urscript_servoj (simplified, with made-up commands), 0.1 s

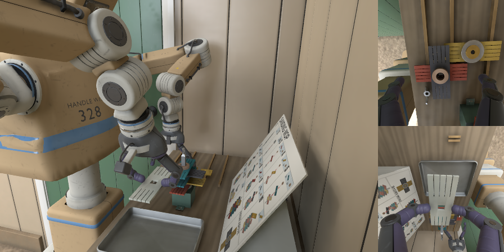R joints 129 45 -118 126 -53 23 -1, 332 -193 192, 2 34 -94, -100 6 0, 37, tips 0 -27 130, 0 27 130. L joints 107 14 -118 133 -65 -4 24, 251 176 48, 0 5 -100, 100 -1 0, 126, tips 0 83 141, 0 -82 142. Torso joints 512. Base. Camera 522 -631 465, -24 93 -29, 97 25 0
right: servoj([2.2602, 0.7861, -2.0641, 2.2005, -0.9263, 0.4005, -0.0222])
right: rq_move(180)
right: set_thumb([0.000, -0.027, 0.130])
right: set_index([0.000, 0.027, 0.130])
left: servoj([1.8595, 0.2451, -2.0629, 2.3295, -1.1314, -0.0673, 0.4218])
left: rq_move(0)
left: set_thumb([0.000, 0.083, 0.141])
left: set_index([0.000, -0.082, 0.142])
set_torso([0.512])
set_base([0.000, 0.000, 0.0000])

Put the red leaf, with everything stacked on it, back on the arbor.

right: rq_move(210)
right: set_thumb([0.000, -0.023, 0.128])
right: set_index([0.000, 0.021, 0.128])
left: servoj([1.8529, 0.2453, -2.0662, 2.3268, -1.1303, -0.0758, 0.4185])
